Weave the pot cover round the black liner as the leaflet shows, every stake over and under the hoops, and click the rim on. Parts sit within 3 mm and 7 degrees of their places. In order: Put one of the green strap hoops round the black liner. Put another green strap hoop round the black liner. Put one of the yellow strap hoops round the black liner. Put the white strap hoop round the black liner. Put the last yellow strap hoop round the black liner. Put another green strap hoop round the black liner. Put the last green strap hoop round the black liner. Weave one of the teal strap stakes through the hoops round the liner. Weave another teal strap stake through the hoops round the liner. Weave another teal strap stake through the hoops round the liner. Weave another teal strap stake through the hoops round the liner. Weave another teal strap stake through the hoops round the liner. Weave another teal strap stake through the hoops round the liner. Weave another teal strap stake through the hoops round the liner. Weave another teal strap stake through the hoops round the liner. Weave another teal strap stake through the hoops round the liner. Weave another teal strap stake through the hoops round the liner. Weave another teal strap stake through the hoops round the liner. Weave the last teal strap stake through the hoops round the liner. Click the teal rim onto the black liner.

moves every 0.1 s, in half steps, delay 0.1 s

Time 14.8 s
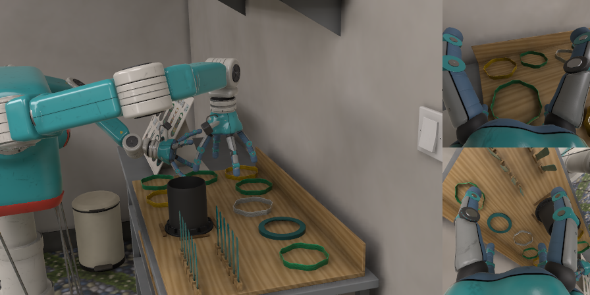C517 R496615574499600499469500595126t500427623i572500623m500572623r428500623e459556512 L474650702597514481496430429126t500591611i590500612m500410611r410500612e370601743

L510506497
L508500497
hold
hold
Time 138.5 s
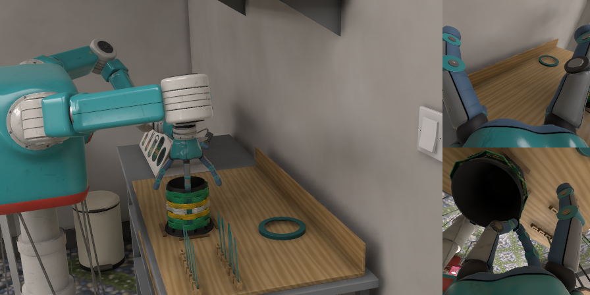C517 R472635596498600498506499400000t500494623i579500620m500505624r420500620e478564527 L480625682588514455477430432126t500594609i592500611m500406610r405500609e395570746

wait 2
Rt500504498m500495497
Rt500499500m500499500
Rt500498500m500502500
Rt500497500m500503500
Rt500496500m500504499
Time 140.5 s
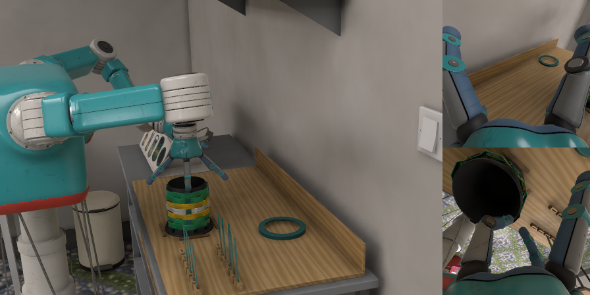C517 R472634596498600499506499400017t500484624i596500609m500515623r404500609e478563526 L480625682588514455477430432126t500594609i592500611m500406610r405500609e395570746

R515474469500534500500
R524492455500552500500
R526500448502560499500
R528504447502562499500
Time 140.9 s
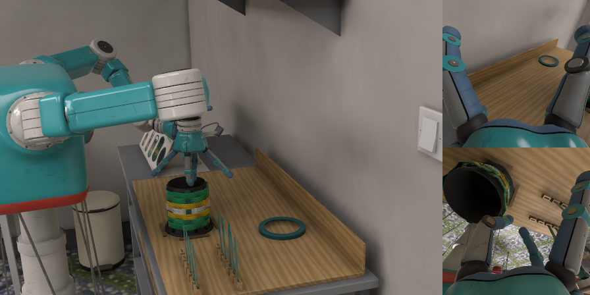C517 R476629588498600499476499403017t500484624i596500609m500515623r404500608e475560520 L480625682588514455477430432126t500594609i592500611m500406610r405500609e395570746

R528504447500562500500e478494454
R528504447499562498500e478492457
R530502446499562498500e476496458
R530504446500562500500e476498461
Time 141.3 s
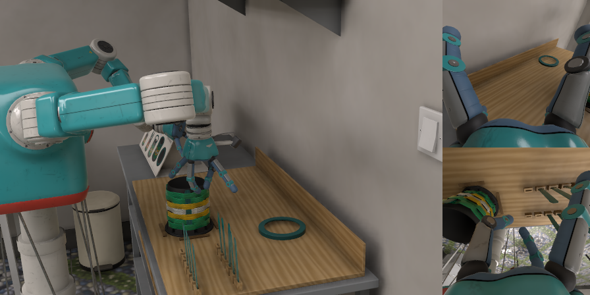C517 R483631575499600500430499429017t500484624i596500609m500515623r404500608e468559507 L480625682588514455477430432126t500594609i592500611m500406610r405500609e395570746

R528504447502564499500
R528504450500560497500
R526504454499554498500
R517512465500540500500
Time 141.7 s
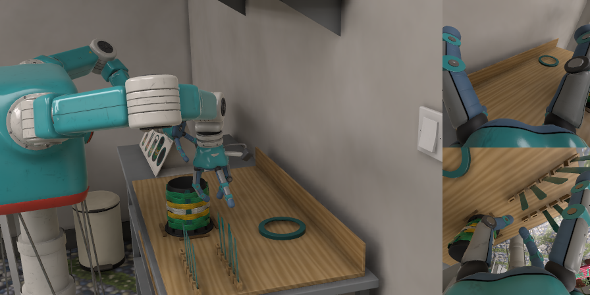C517 R489632564500600500405500467017t500484624i596500609m500515623r404500608e463559499 L480625682588514455477430432126t500594609i592500611m500406610r405500609e395570746

R509526481500522500500
R504536492500510500500
R500540497
R499530498
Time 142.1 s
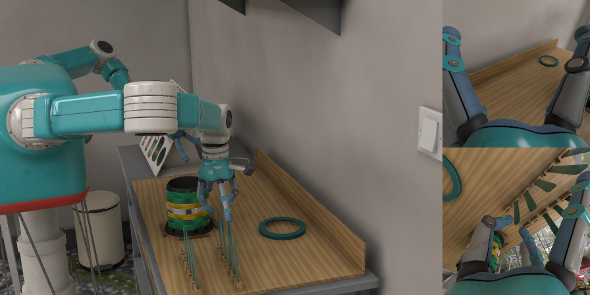C517 R490639561500600500402500478017t500485624i596500609m500515623r404500608e463561498 L480625682588514455477430432126t500594609i592500611m500406610r405500609e395570746

hold
hold
hold
Rt500506500m500494500
hold
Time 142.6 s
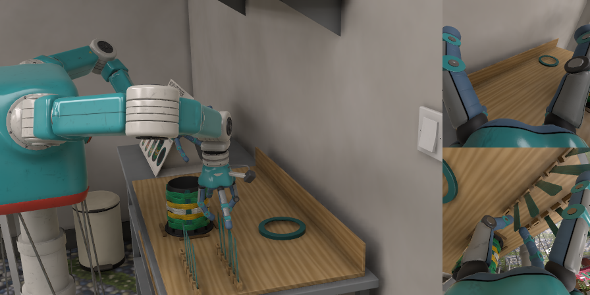C517 R490642561500600500402500478017t500485624i596500609m500515623r404500608e464563498 L480625682588514455477430432126t500594609i592500611m500406610r405500609e395570746

Rt500506500
Rt500506499m500494499
Rt500506500m500494500
Rt500505500m500494500
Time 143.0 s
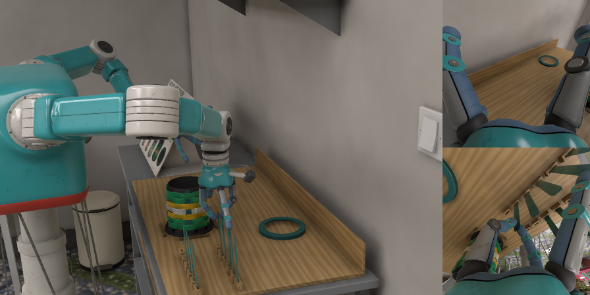C517 R490642561500600500402500478003t500492623i596500609m500509623r404500608e464563498 L480625682588514455477430432126t500594609i592500611m500406610r405500609e395570746

R497486500t500503500
R497466500t500503497i499500501m500494496r501500501
R496444508500494500500t500506495i496500503m500491493r505500504
R491428522499482498500i495500504
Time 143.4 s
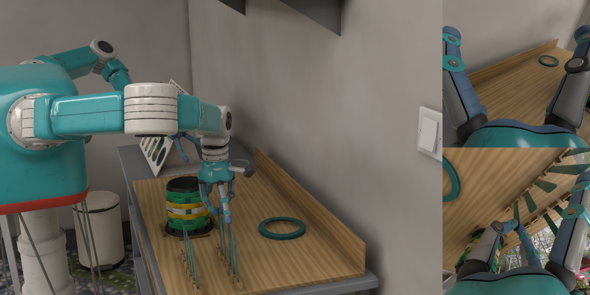C517 R490637561500600500403500477000t500494623i596500609m500506624r404500609e463562498 L480625682588514455477430432126t500594609i592500611m500406610r405500609e395570746

R482424540499466498500t500508497i495500504m500491495r505500504e507468520
R476428558500452500500i495500504m500491496r505500504e517470537
R472430570500446500500t500507497i495500504r505500504e524474549
R471430571500444500500t500506497i494500504m500489495r506500504
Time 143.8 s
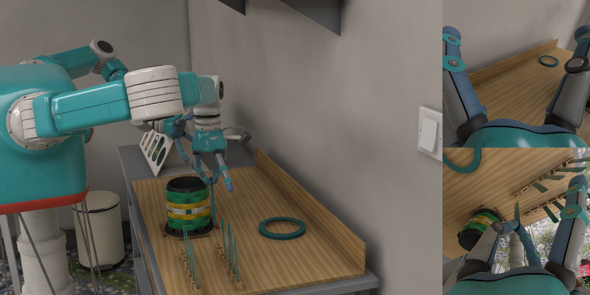C517 R487621572500600500413500450000t500496623i590500614m500506623r410500613e465556502 L480625682588514455477430432126t500594609i592500611m500406610r405500609e395570746

R471434571498444501500i495500503r506500504
R470440574498444501500
R469452580500442500500i496500502r505500503
R466468585500442500500i495500502r504500502
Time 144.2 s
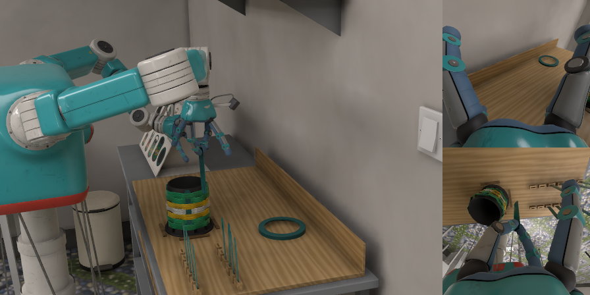C517 R481608589500600500442500418000t500496623i584500617m500506624r416500618e470551515 L480625682588514455477430432126t500594609i592500611m500406610r405500609e395570746

R464482589500444500500
R463490592500444500500i497500502r503500501e519496593
R465494591500446500500e512496591
R466496585503450500500
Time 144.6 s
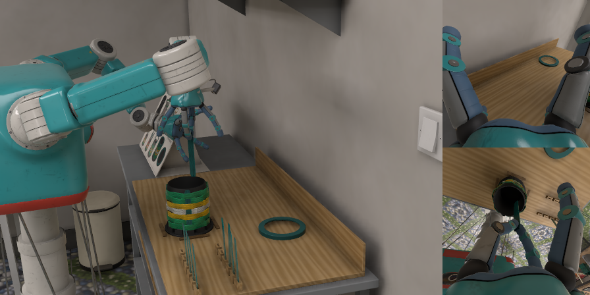C517 R474605609500600499483499402000t500496623i580500620m500506624r420500620e476549534 L480625682588514455477430432126t500594609i592500611m500406610r405500609e395570746

R471504566503462500500
R485514536500478500500
R493514515500490500500
R497506502
